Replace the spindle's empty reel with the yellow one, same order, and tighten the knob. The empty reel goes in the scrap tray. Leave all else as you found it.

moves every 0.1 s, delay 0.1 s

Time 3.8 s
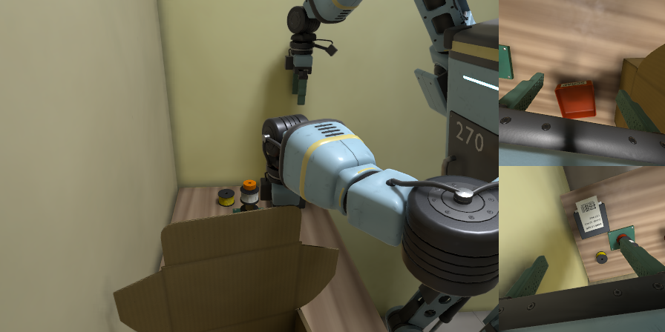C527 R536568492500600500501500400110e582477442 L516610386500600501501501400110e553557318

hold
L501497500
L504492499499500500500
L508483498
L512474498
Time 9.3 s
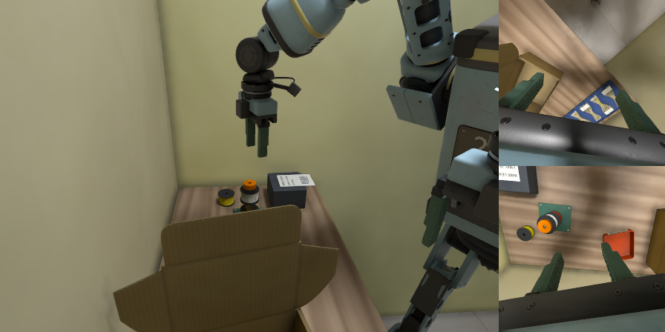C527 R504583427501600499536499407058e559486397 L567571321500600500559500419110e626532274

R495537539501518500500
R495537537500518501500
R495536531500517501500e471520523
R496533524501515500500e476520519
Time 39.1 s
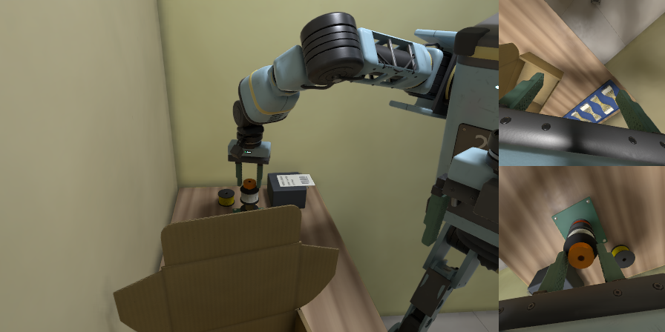C527 R500621451500600500403500525045e535521398 L567571321500600500559500419110e626531274

R500500500499554500500
R500500500500554501500
R500500500500554501500e501504497
R500500500500554500500
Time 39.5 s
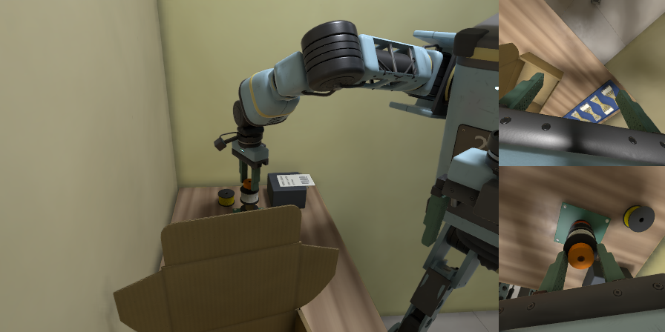C527 R500621451500600500451500587045e535524397 L567571321500600500559500419110e626531274

R500501500500554500500e500503499
R500501500500553500500
R500500500500550501460
R500500500500529500460
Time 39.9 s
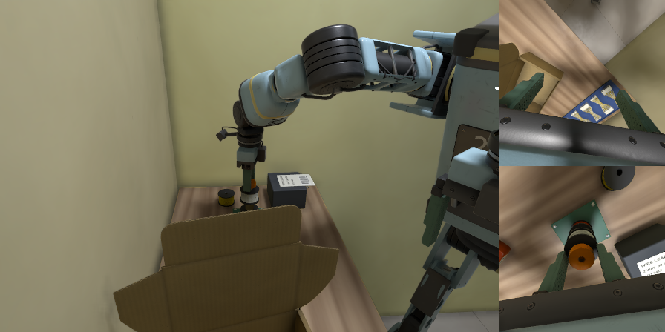C527 R500621451500600500519500598045e536525396 L567571321500600500559500419110e626531274

R500500500500504500460
R500500500500477500500e499496503
R500500500500456500500
R500500500500447500500e499495503
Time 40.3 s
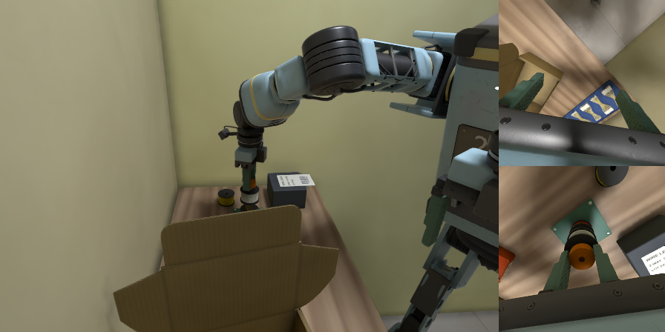C527 R500621451500600500521500598035e536526396 L567571321500600500559500419110e626531274

R500500501500446499500
R500500501500446499500e499495504
R500500501500446500500
R500500501500447500500
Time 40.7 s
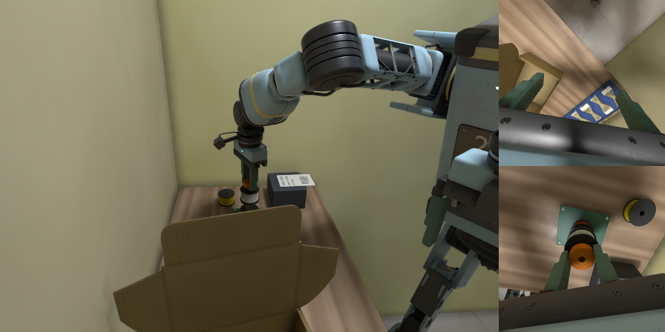C527 R500621450500600500444500583035e535524397 L567571321500600500559500419110e626531274

R500500501501446500500e499495503
R500500501501446500500
R500500502501446499500e499494504
R499500502501446500500
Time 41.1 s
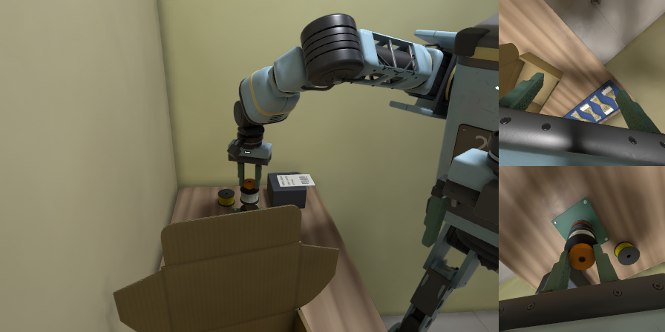C527 R500621450500600499401500516035e535522398 L567572321500600500559500419110e626531274

R499500502501446500500e499494505
R499500502501447500500
R499500502501447500500e499493505
R499500502501446500500
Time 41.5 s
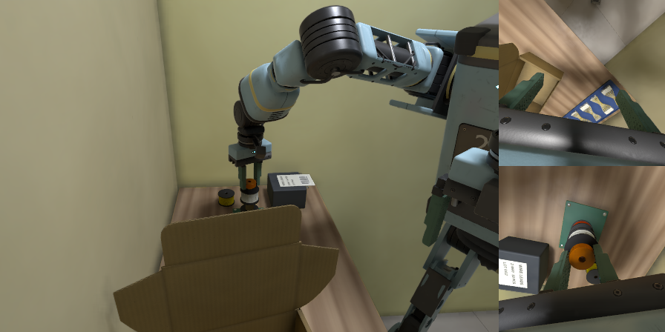C527 R500621450500600499420500440035e535519401 L567571321500600500559500419110e626531274

R499500502501446500500e499492506
R498500501501446500500
R498500501501446500500e499491507
R498500501501446500500
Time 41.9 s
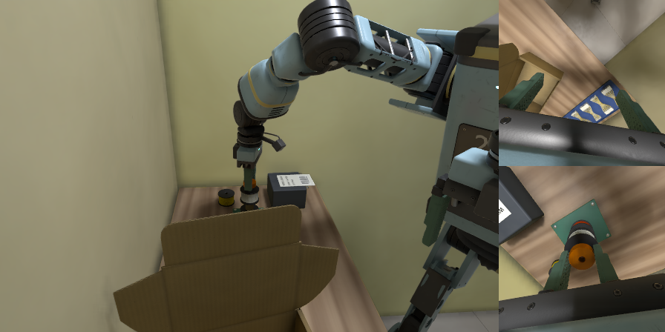C527 R500621450500600499488499401035e534516403 L567571321500600500559500419110e626531274

R498499501501446500500
R499499501501446501500e499488512
R499499500501446501500
R499498500501446500500e500487513
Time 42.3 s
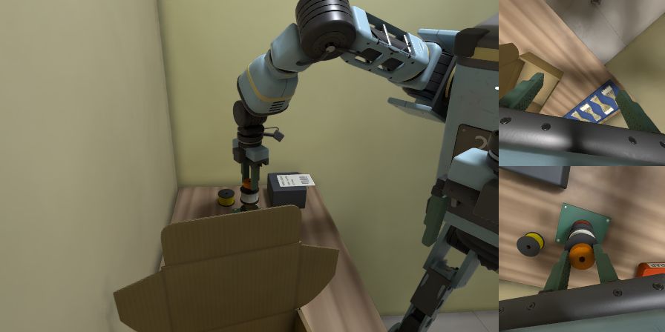C527 R500621451500600500564500423035e533511408 L567571321500600500559500419110e626531274

R499498500500447500500
R500499500499446500500
R500500500500450500500
R500500499500469500500
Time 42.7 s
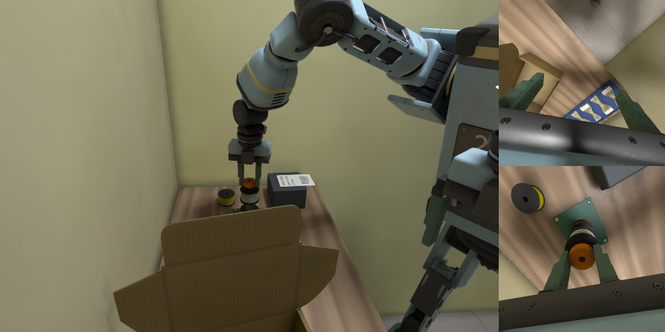C527 R500620451500600500599500483035e533506415 L567571321500600500559500419110e626531274

R500500499500489500500
hold
R500500500
R500499500
R500493500e503493501
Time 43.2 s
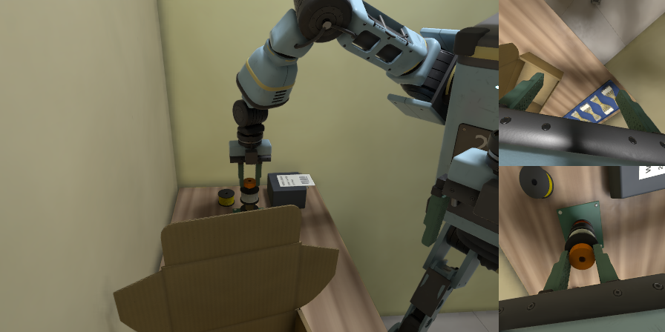C527 R500620451500600500599500511035e533504417 L567571321500600500559500419110e626531274

R500487499
R501483495500502500500
R501481488500504500500
R502484476500508500500
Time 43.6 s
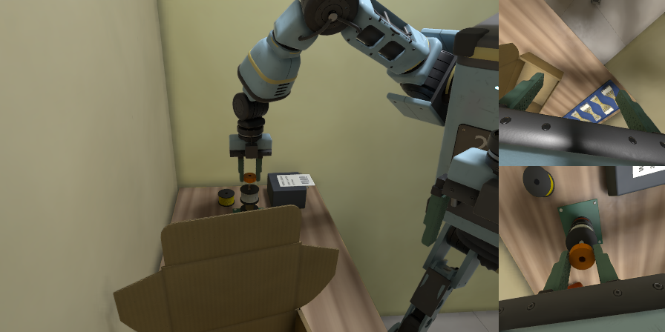C527 R500614449500600500600500509035e535501415 L567571321500600500559500419110e626531274

R503490465500512499500
R503496460500514500500e518509459
R503501461500514500500e519518455
R503509465500514500500e516524460
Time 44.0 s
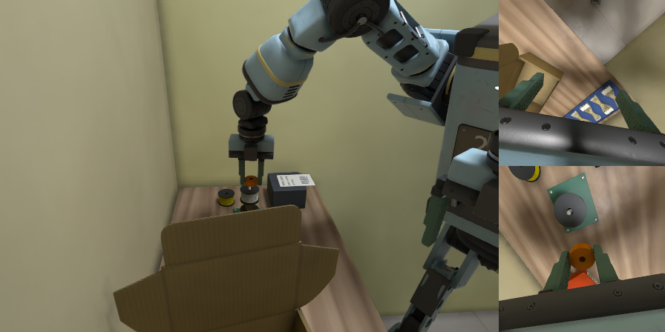C527 R501611434500600500600500491035e542501402 L567572321500600500559500419110e626531274

R502517471500515500500
R502528477500517500500
R500534482500518500500
R501540487500518500500
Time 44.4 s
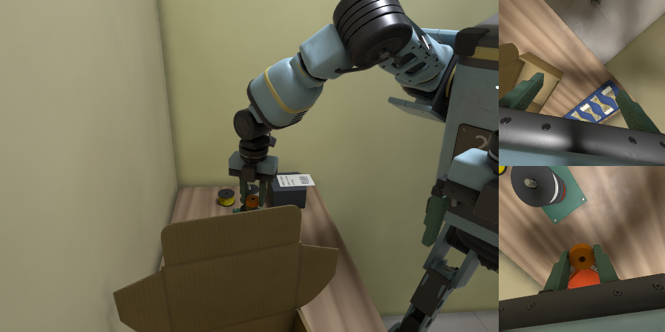C527 R502620422500600500594500467035e547511388 L567571321500600500559500419110e626531274

R500544490500518501500
R500546494499518501500
R500546497500516501500e494541496
R500540499500511500500e499541494
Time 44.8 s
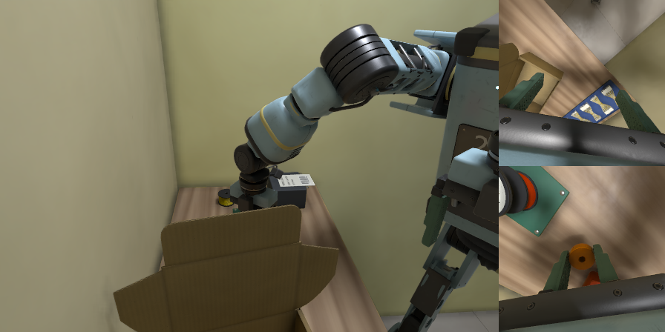C527 R502637418500600500584500446035e544525386 L567571321500600500559500419110e626531274

R500531499500506500500e502535495
R499519500e501521498
R501513500500500501515
hold
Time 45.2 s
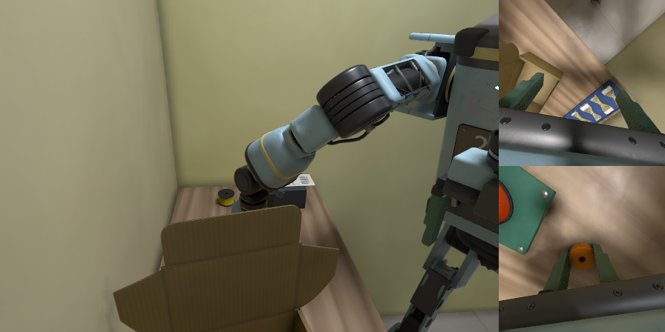C527 R503652418500600500577500436035e543540384 L567572321500600500559500419110e626531274

R499500500500500500500
R500500500
hold
hold
hold
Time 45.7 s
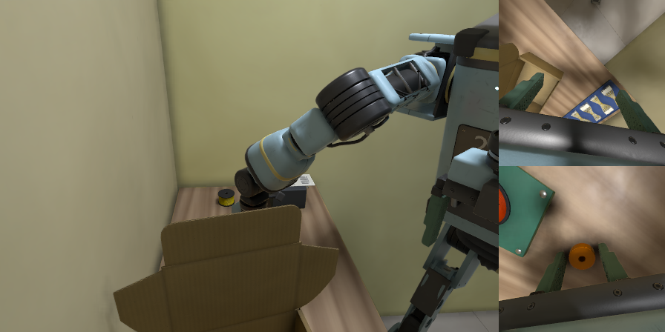C527 R503652418500600500577500436050e543541384 L567571321500600500559500419110e626531274

R500493500500500500524
R500485500
R500474500
R500465502
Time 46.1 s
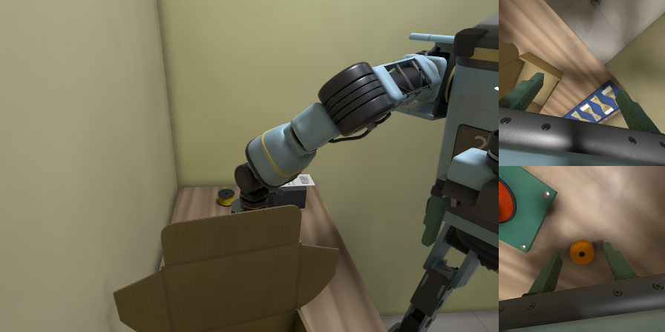C527 R503648418500600500577500436071e544539383 L567571321500600500559500419110e626531274

R500456503e508467497
R500451506
R499450511
R499454515
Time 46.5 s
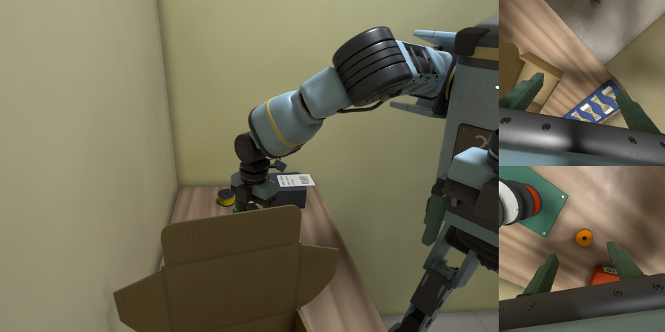C527 R502628420500600500577500437074e548526382 L567571321500600500559500419110e626531274

R498463521
R498473527e493481514
R498485533
R496494538
